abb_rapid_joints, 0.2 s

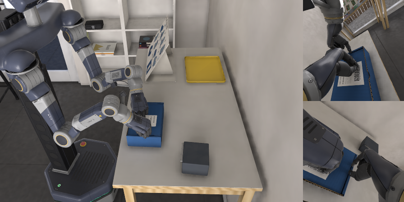R joints 17 31 -20 96 20 -88 3, 547 -165 888, -2 13 -99, 99 15 0, 5, tips 15 32 124, 15 62 126, 7 43 74, -10 40 66, -22 39 60. L joints -27 36 4 83 25 -85 -36, 497 -88 885, 5 -10 -99, -42 90 -11, 0, tips 16 -45 123, 24 -50 125, 6 -48 124, -10 -43 56, -22 -42 51. Torso joints 549. Base. Camera 821 -925 1768, -22 73 -65, 97 25 -5
T_ROB_R: MoveAbsJ [17.3,31.1,-19.9,95.9,19.7,-87.9,3.0], vmax, fine, tool0;
T_ROB_R: g_MoveTo 5.4;
T_ROB_R: Set_thumb [14.9,32.0,124.4];
T_ROB_R: Set_index [15.3,61.6,125.5];
T_ROB_R: Set_middle [6.5,43.2,73.9];
T_ROB_R: Set_ring [-9.9,40.2,65.8];
T_ROB_R: Set_little [-21.5,39.5,59.6];
T_ROB_L: MoveAbsJ [-27.4,35.7,4.3,83.4,24.8,-85.0,-36.5], vmax, fine, tool0;
T_ROB_L: g_MoveTo 0.0;
T_ROB_L: Set_thumb [15.9,-45.2,122.8];
T_ROB_L: Set_index [23.8,-50.3,125.4];
T_ROB_L: Set_middle [6.5,-48.0,123.9];
T_ROB_L: Set_ring [-10.1,-42.9,55.9];
T_ROB_L: Set_little [-21.9,-42.0,51.1];
Set_torso [549.4];
Set_base [0.0,0.0,0.0];

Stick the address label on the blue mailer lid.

T_ROB_R: MoveAbsJ [17.5,29.7,-20.0,95.1,19.6,-86.0,2.3], vmax, fine, tool0;
T_ROB_R: g_MoveTo 4.5;
T_ROB_R: Set_thumb [14.7,33.1,124.5];
T_ROB_R: Set_index [15.3,61.6,124.5];
T_ROB_R: Set_middle [6.5,43.2,74.0];
T_ROB_R: Set_ring [-9.9,39.9,65.2];
T_ROB_R: Set_little [-21.3,39.5,59.7];
T_ROB_L: MoveAbsJ [-28.1,33.2,3.9,86.7,24.6,-85.6,-35.1], vmax, fine, tool0;
T_ROB_L: Set_thumb [17.1,-57.6,117.6];
T_ROB_L: Set_index [22.3,-43.0,121.9];
T_ROB_L: Set_middle [5.6,-42.1,120.7];
T_ROB_L: Set_ring [-10.6,-42.2,56.3];
T_ROB_L: Set_little [-21.5,-41.5,51.8];
Set_torso [548.3];
Set_base [0.0,-0.1,0.0];
